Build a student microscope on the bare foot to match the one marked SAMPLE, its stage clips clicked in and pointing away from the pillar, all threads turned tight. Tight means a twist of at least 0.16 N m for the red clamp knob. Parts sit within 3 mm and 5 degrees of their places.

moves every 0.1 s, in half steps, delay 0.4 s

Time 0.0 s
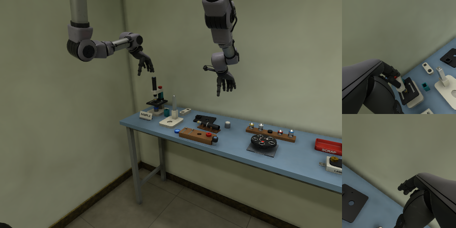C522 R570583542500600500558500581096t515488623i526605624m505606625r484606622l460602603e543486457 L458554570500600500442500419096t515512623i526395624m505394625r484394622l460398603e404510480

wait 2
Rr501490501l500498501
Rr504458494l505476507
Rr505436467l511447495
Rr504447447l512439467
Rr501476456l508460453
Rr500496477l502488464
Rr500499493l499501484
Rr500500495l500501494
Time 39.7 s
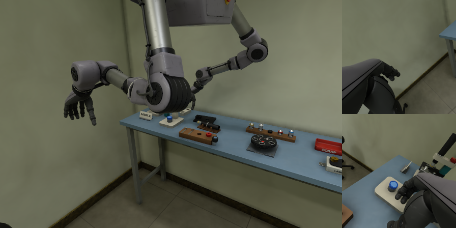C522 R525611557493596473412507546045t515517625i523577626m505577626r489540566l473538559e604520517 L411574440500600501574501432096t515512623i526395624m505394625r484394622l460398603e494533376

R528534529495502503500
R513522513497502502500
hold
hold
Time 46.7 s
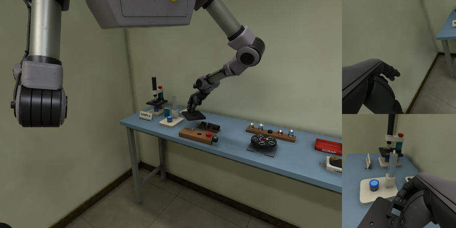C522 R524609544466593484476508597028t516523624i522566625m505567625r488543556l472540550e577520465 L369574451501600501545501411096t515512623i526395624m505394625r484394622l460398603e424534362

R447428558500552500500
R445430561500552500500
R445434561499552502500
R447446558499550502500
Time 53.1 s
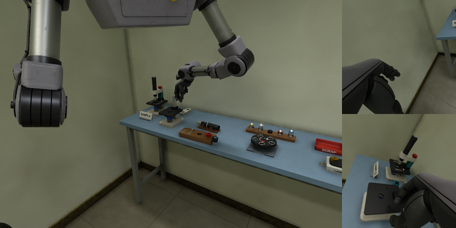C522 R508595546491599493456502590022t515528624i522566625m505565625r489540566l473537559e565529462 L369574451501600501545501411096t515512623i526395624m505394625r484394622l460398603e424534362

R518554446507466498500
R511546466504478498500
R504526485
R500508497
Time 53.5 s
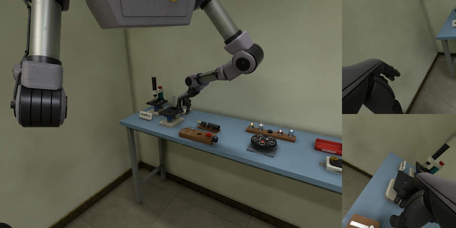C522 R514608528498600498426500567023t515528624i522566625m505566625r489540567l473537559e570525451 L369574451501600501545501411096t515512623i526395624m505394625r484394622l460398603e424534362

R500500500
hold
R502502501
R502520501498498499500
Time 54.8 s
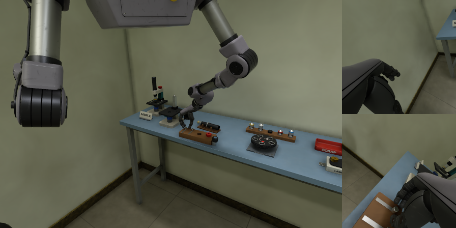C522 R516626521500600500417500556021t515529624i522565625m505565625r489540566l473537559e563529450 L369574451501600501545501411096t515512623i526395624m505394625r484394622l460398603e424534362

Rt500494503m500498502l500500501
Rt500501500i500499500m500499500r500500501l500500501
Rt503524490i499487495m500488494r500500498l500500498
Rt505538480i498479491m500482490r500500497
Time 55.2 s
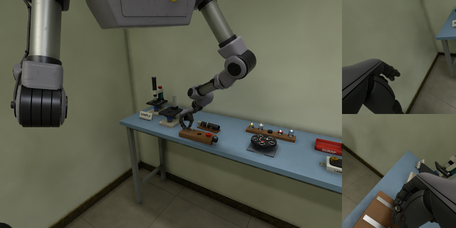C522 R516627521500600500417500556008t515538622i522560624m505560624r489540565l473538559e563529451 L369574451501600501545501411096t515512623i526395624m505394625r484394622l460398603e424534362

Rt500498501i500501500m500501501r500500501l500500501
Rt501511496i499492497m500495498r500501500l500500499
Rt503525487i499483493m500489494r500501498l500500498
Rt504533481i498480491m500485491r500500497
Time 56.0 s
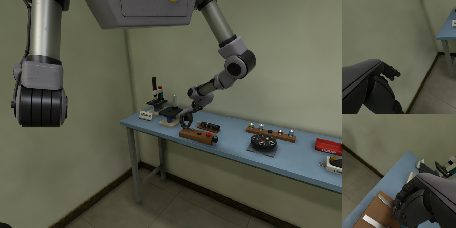C522 R516627521500600500417500556002t516541622i522560624m505556623r489541564l473538557e563529451 L369574451501600501545501411096t515512623i526395624m505394625r484394622l460398603e424534362

R498498499t505528484i498472487m500496499r500501497l500501498
R498482503t505529483i498477490m500494498l500501498
R496462509t503523487i499482492m500496499r500501498l500501498
R489442524502500501500t503520489i499482493
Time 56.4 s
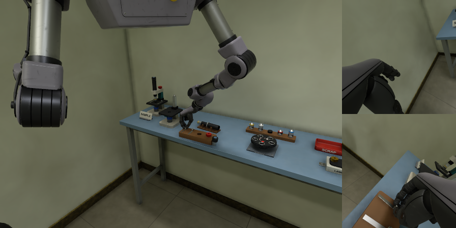C522 R516627521500600500417500556000t515545620i522562625m505546619r488541560l473538555e563529451 L369574451501600501545501411096t515512623i526395624m505394625r484394622l460398603e424534362

R479428539t499487506i500501501m500510507r500498509l500499507
R468422556503502502500t499490506i500497500m500508507
R462424564502502504500i500495500
R460430567504502505500i499494500
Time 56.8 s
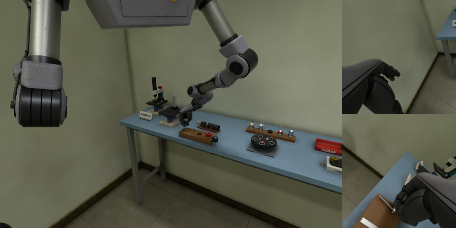C522 R515623522500600500417500556000t516553618i521557624m505542618r488542557l473539552e565528450 L369574451501600501545501411096t515512623i526395624m505394625r484394622l460398603e424534362

R473456547i499493500
R489486514t499499500i500495498m500502501r500500499l500500499
Rt499500500i500495498r500500497l500500498
Rt499501500l500500497
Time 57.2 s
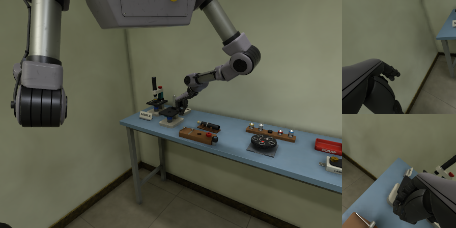C522 R509606533498600501417498556000t517548623i521558626m505547623r489540565l473538559e569526456 L369574451501600501545501411096t515512623i526395624m505394625r484394622l460398603e424534362

Rr500500497
R511506486t499500500r500501498l500501498
R529518464498500499500r500501498
R547528443497500498500t499497500i500497499m500504502r500500499
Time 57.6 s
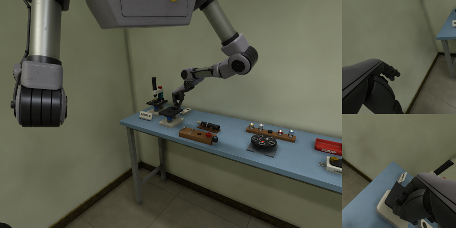C522 R506601538497600503418496557000t517547623i521556626m505547623r489540565l473538558e568527460 L369574451501600501545501411096t515512623i526395624m505394625r484394622l460398603e424534362

R557534430497500498500t498489501i500503499m500511503r500499502l500499502
R557536427498498496500t498482501i501511500m500517502r500499504l500499504
R553538432t498480501i501511500m500517502r500500505
R541538448498500499500i501507500m500511501r500500503
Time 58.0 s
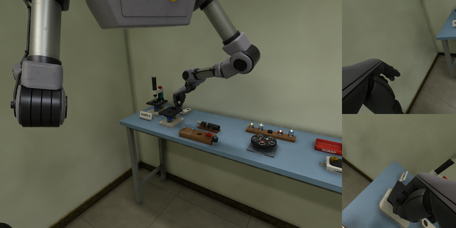C522 R510603533498600502418497557000t517547623i521557627m505547623r489541561l473539556e572523456 L369574451501600501545501411096t515512623i526395624m505394625r484394622l460398603e424534362

R528538466t500495500
R513526482m500502500
R505512494i500499500
hold
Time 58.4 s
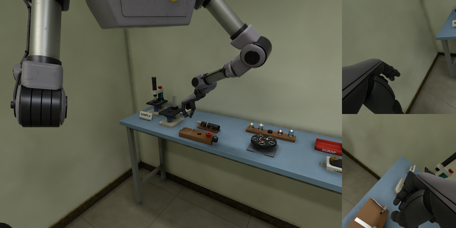C522 R522611518500600501417499556020t515530624i522567626m505563625r489540565l473538559e577518448 L369574451501600501545501411096t515512623i526395624m505394625r484394622l460398603e424534362

hold
R500502500
R500520500
R500538500498498499500
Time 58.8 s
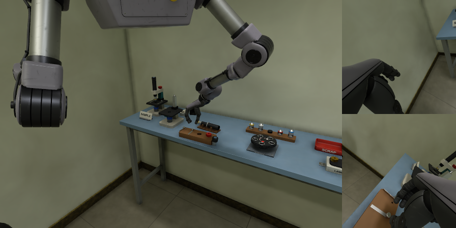C522 R524616515500600500417500556024t515527624i522566626m505566625r489540566l473538559e576518447 L369574451501600501545501411096t515512623i526395624m505394625r484394622l460398603e424534362

R498540499
R500536500500500500500i500497500m500498500
R502530501t500503501m500496500
R500520500t501506499i500494499m500496499r500500499
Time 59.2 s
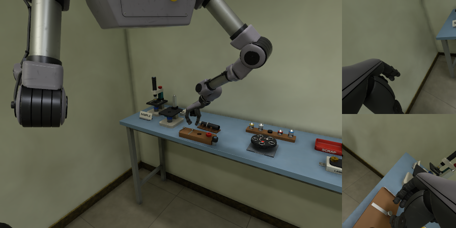C522 R524619515500600500417500556024t515527624i522566626m505566625r489540566l473538559e575519447 L369574451501600501545501411096t515512623i526395624m505394625r484394622l460398603e424534362

R500510500t500500501i500499499m500499500r500500499
Rt500501500m500499500r500500501
Ri500502500r500500501
Ri500499500
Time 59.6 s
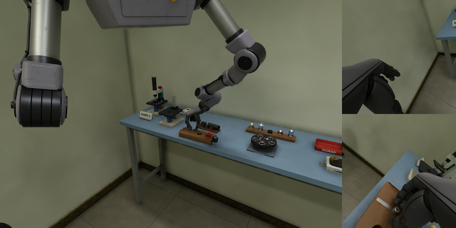C522 R524626515500600500417500556020t515529624i522563626m505564625r489540566l473538559e570523448 L369574451501600501545501411096t515512623i526395624m505394625r484394622l460398603e424534362

Rt500505500i500496500m500496500
Rt500505500m500495500
Rt500505500i500496500m500495500
Rt500505500i500496500m500495500
Rt500505500i500496500m500495500
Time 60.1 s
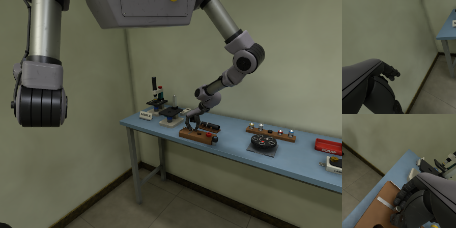C522 R524627515500600500417500556017t515530624i522563625m505562625r489540566l473538559e569524448 L369574451501600501545501411096t515512623i526395624m505394625r484394622l460398603e424534362

Rt500500499i500495500m500500499
Rt501510496i500496498m500495497r500500499l500500499
Rt502521491i499491496m500490494r500500497l500500497
Rt503523491m500489495
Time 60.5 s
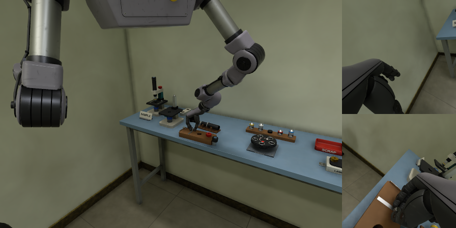C522 R524627515500600500417500556007t515535625i521558625m505557626r489540566l473538559e569524448 L369574451501600501545501411096t515512623i526395624m505394625r484394622l460398603e424534362

Rt502519493i499490496r500500497
Rr500500497l500500498
Rr500500497l500500498
Rt502517493r500500497l500500498
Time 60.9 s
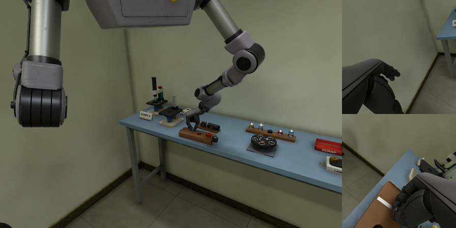C522 R524627515500600500417500556003t515538623i521557625m505556625r489540565l473538558e569524448 L369574451501600501545501411096t515512623i526395624m505394625r484394622l460398603e424534362

Rr500500497l500500498
R500496500
R498478503r500501497l500501498
R493456510
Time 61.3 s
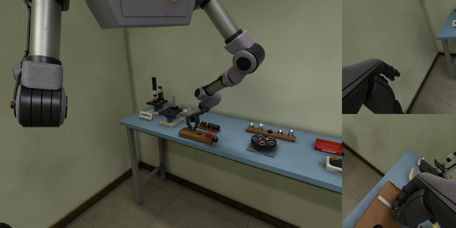C522 R524627515500600500417500556003t515539623i521557625m505556625r489540561l473538555e569524448 L369574451501600501545501411096t515512623i526395624m505394625r484394622l460398603e424534362

R480436530
R466426549500502500500r500501499l500501499
R454422565
R450426570501502498500
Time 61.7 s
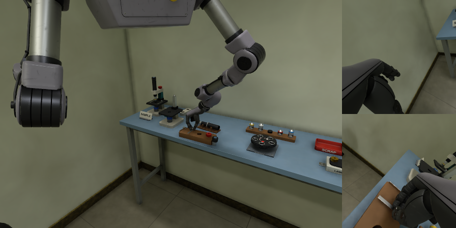C522 R524624516500600500417500556002t515539623i521557625m505556625r488541558l473538553e572522448 L369574451501600501545501411096t515512623i526395624m505394625r484394622l460398603e424534362

R447432578r500501499l500501499
R442438581
R440454585503502500500
R438472591
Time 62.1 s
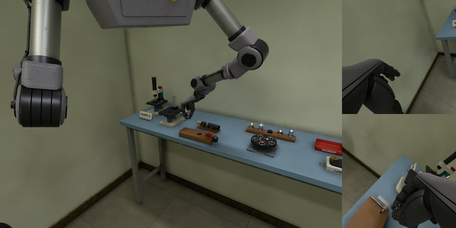C522 R517610525500600500417500556002t515539623i521557625m505556625r488542556l472539552e574521452 L369574451501600501545501411096t515512623i526395624m505394625r484394622l460398603e424534362

R434494593501502498500
R436510592501502498500t502518493i499489495
R443528580
R456540562503502500500t502521492i499487495m500488494
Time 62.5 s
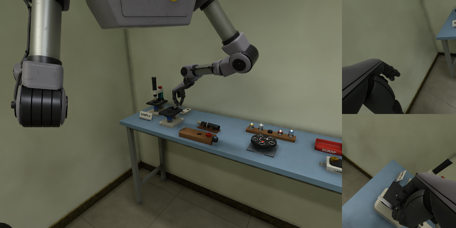C522 R503596545501600501418500558002t515539623i521557625m505556625r488543555l472540551e564530468 L369574451501600501545501411096t515512623i526395624m505394625r484394622l460398603e424534362

R473550537t503524490i499486495m500486493
R489550514t503525489i499486494m500486492
R499532502
Rt502521491i499487494m500487493
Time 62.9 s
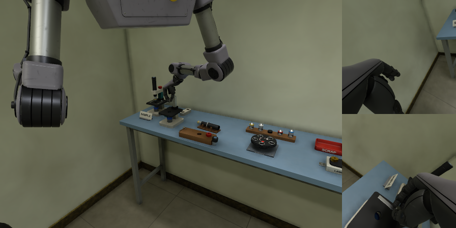C522 R492598562502600501419501559002t515539623i521556625m505556625r488543555l472540551e547537478 L369574451501600501545501411096t515512623i526395624m505394625r484394622l460398603e424534362

R500500500500500500500t502516494i499490496m500490495
hold
R502500501
R502506501500492500500
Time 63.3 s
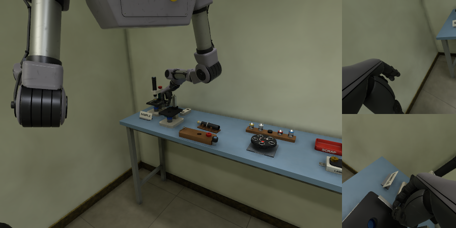C522 R488608567502600502419501559002t515539624i521556625m505556625r488543555l472540551e538540482 L369574451501600501545501411096t515512623i526395624m505394625r484394622l460398603e424534362

R502512501500484500500
R502514501500486500500
R501514498500492500500
R501516498
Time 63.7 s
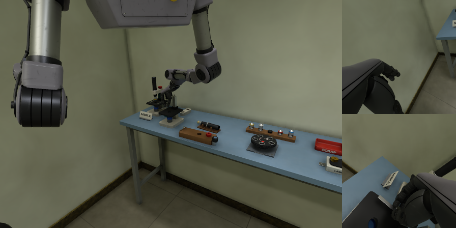C522 R488608567502600502419501559002t515539624i521556625m505556625r488543555l472540551e538540482 L369574451501600501545501411096t515512623i526395624m505394625r484394622l460398603e424534362

R500514500
hold
hold
R500500500
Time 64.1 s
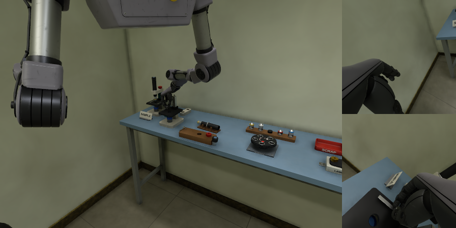C522 R488611567502600502414501551002t515539624i521556625m505556625r488543555l472540551e538539484 L369574451501600501545501411096t515512623i526395624m505394625r484394622l460398603e424534362

hold
R500502500
R500506500
R500510500502500501500
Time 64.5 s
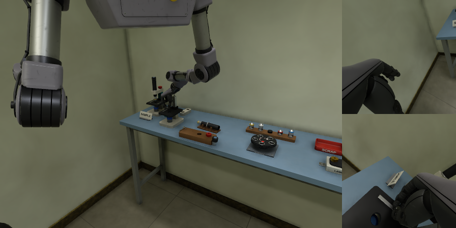C522 R488612567502600502414501551002t515539624i521556625m505556625r488543555l472540551e537539484 L369574451501600501545501411096t515512623i526395624m505394625r484394622l460398603e424534362

R502516497505500506500t501518493i499489496m500489495
R505520496506500509500t502521491i499488495m500489494
R501522498495500496500t503526488m500488494
R497524500486500482500t503527487i499487494
R498524499493500490500
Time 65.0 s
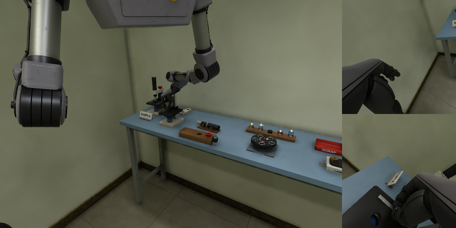C522 R488613568501600503414499551002t515538624i521556625m505555625r488543555l472540551e537539484 L369574451501600501545501411096t515512623i526395624m505394625r484394622l460398603e424533362

R504524495502500504500m500489494
R506524495505500506500
hold
hold
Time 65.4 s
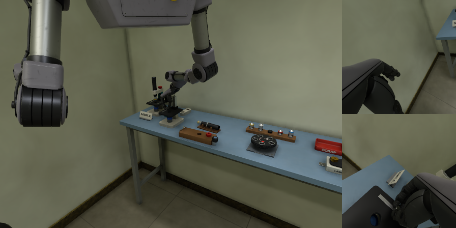C522 R488613568505600500414504551002t516538624i521555624m505553624r488543555l472540551e535539486 L369574451501600501545501411096t515512623i526395624m505394625r484394622l460398603e424533362

hold
R502514497
R502506497
R502498497
R501492498
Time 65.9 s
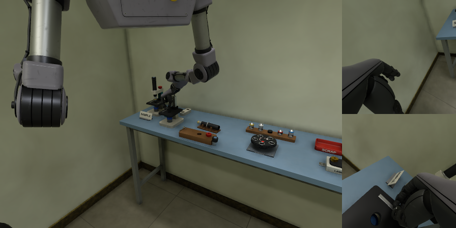C522 R488613568502600502414501551001t516539623i521556624m505554624r488543555l472540551e536539485 L369574451501600501545501411096t515512623i526395624m505394625r484394622l460398603e424534362

R500492500t502523491i499488496m500489494
R500494500t502519493i499490497m500490495
Rt502522491i499488496m500489494
Rt502524488i499486494m500487492
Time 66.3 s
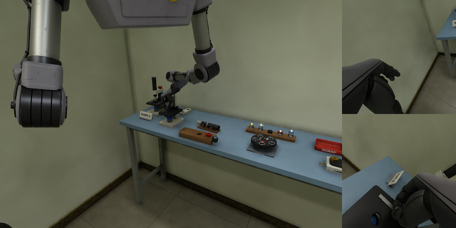C522 R488613567502600502414501551002t516539623i521557624m505555625r488543555l472540551e537539485 L369574451501600501545501411096t515512623i526395624m505394625r484394622l460398603e424534362

Rt503526488i499485494m500486492
hold
R500502500i499486494
R500504500t502520492i499489496m500489495
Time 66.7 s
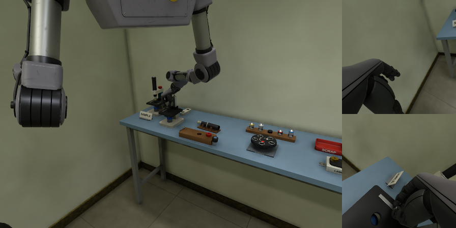C522 R488612567502600502414500551002t516539624i521557625m505556625r488543555l472540551e537539484 L369574451501600501545501411096t515512623i526395624m505394625r484394622l460398603e424534362

R500504500t501507498i500496499m500496499
Rt500499500i500501500m500501500
hold
Ri500501500m500501500
Rt500500499i500501500m500501500
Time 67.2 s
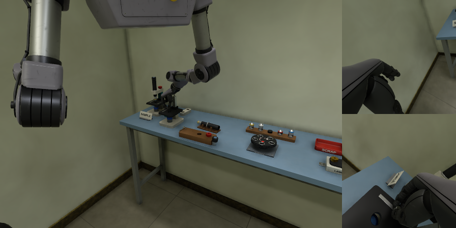C522 R488613567502600502414500551002t516539624i521557625m505556625r488543555l472540551e537539484 L369574451501600501545501411096t515512623i526395624m505394625r484394622l460398603e424534362

Rt500498500i500503500m500503500
Rt500493500i501506500m500508500r500499503l500499502
Rt499493500i501507499m500508499r500499505l500499504
Ri500503500m500505500r500499506l500499504
R500496500500502500500t499498500m500501500r500499506l500499505
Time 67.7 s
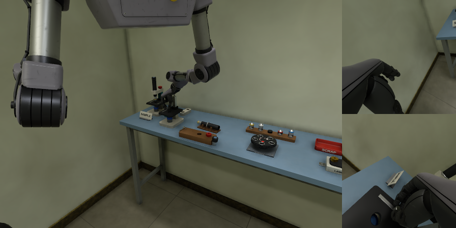C522 R488613568502600502414500551006t516537624i522559626m505558626r488543555l472540551e537539484 L369574451501600501545501411096t515512623i526395624m505394625r484394622l460398603e424534362

R500476497506514499500t500496500i500502500m500502500r500499505l500499504
R498454493508528499500t500493501i501506500m500505500r500499504l500499504
R492452477512540497500t500490501i501510500m500509500
R487464460514546495500t500489500i501511500m500511500
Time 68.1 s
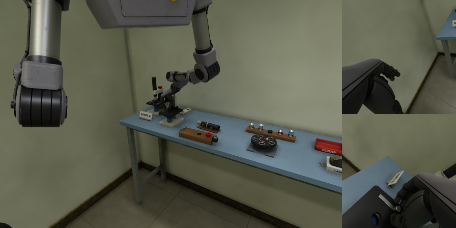C522 R488613567502600502414500552020t515530624i522565625m505565625r488541562l473539555e537539484 L369574451501600501545501411096t515512623i526395624m505394625r484394622l460398603e424534362

R483484440515548494500t500490500i501509500m500510500
R485502434514548491500m500506500
R495512436514548491500
R506516445513548490500
